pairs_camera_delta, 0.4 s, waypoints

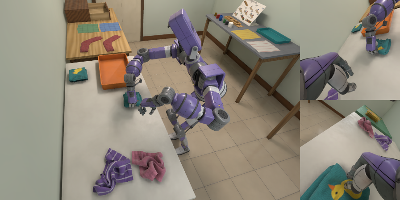R -126 41 1381, -9 58 81, 20 80 -56, 2, tips 15 30 124, 20 46 124, 3 48 126, -12 48 122. L -13 72 1069, -5 70 71, 91 32 -25, 21, tips 15 -29 124, 21 -65 125, 4 -65 125, -13 -65 122. Base. Camera 1034, 5 -70 -71

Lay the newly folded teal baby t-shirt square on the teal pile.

R: position x=-3 y=-133 z=-74 rotation rx=+10.7 ry=+0.0 rz=+3.0 grip=-1 thumb thumb_x=+4 thumb_y=+37 thumb_z=-16 index index_x=-2 index_y=-19 index_z=-10 middle middle_x=+2 middle_y=-11 middle_z=-7 ring ring_x=+0 ring_y=+0 ring_z=+0 | L: position x=-1 y=+0 z=+0 grip=-1 thumb thumb_x=+0 thumb_y=+0 thumb_z=+0 index index_x=+0 index_y=-1 index_z=+0 middle middle_x=+0 middle_y=+0 middle_z=+0 ring ring_x=+0 ring_y=+0 ring_z=+0
